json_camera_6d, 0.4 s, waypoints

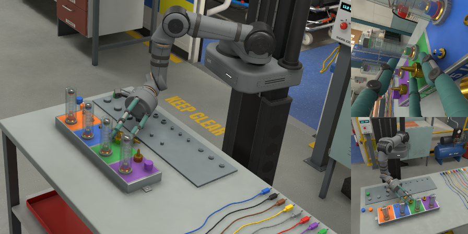R -180 56 1730, -38 62 -69, -80 16 58, 48. Base. Camera 990, 9 -86 -50
{"arm": {"position": [-0.180, 0.056, 1.730], "rotation": [-0.474, -0.768, -0.430, -0.795, 0.163, 0.584], "gripper": 0.048}, "base": [0.000, 0.000, 0.000]}

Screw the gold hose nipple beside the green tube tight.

{"arm": {"position": [-0.182, 0.060, 1.726], "rotation": [-0.615, -0.475, -0.630, -0.713, -0.007, 0.701], "gripper": 0.048}, "base": [0.000, 0.000, 0.000]}
